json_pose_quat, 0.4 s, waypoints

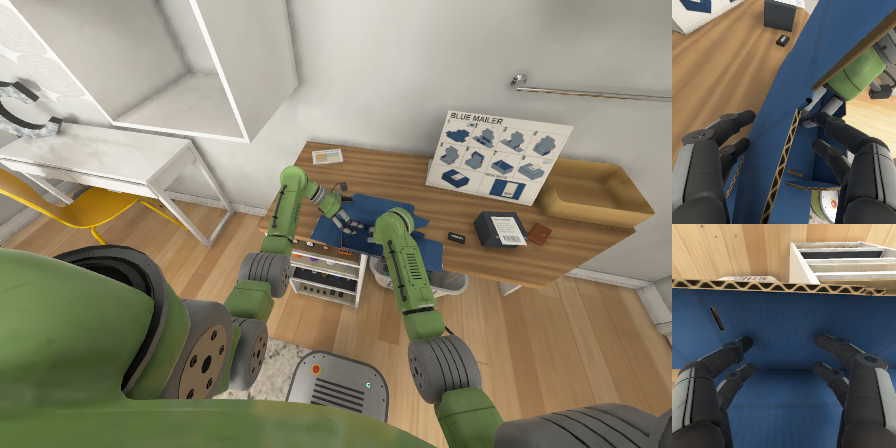R 565 -77 25, 41 1 -91, -1 100 1, 68, tips 18 -42 147, 18 42 147, -18 43 147, -18 -43 147. L 581 33 96, 5 -78 -62, -97 -19 15, 67, tips 18 43 147, 18 -40 147, -18 -49 147, -18 42 147. Base. Camera 101 -32 722, 57 17 -80, 24 -97 -3
{"right": {"position": [0.565, -0.077, 0.025], "rotation": [0.212, -0.002, 0.977, 0.007], "gripper": 0.068, "thumb": [0.018, -0.042, 0.147], "index": [0.018, 0.042, 0.147], "middle": [-0.018, 0.043, 0.147], "ring": [-0.018, -0.043, 0.147]}, "left": {"position": [0.581, 0.033, 0.096], "rotation": [0.328, 0.715, -0.546, 0.288], "gripper": 0.067, "thumb": [0.018, 0.043, 0.147], "index": [0.018, -0.040, 0.147], "middle": [-0.018, -0.049, 0.147], "ring": [-0.018, 0.042, 0.147]}, "base": [0.000, 0.000, 0.000]}

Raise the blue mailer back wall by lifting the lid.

{"right": {"position": [0.561, -0.076, 0.008], "rotation": [0.208, -0.009, 0.978, -0.001], "gripper": 0.081, "thumb": [0.019, -0.042, 0.147], "index": [0.018, 0.055, 0.147]}, "left": {"position": [0.562, 0.034, 0.090], "rotation": [0.332, 0.716, -0.544, 0.284], "gripper": 0.070, "thumb": [0.018, 0.042, 0.146], "index": [0.018, -0.043, 0.147], "middle": [-0.018, -0.036, 0.145]}}
